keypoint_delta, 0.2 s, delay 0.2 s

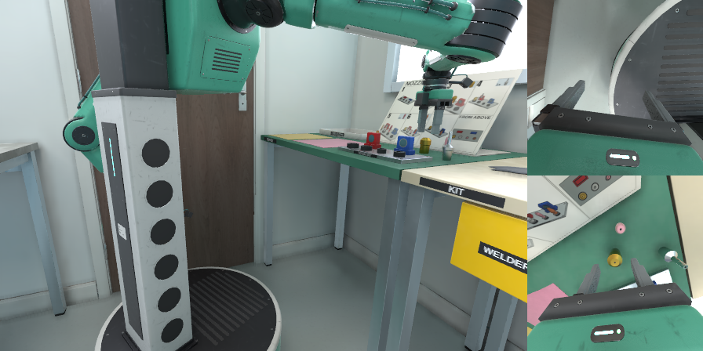R 534 62 872, 0 100 0, 7 0 -100, 58. L -363 579 982, 6 100 7, 58 2 -81, 110. Base. Camera 941, 0 24 97, 100 -1 0

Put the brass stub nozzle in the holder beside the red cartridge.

R500526501501500489499500513 L500500500500500500500500500 B500500500
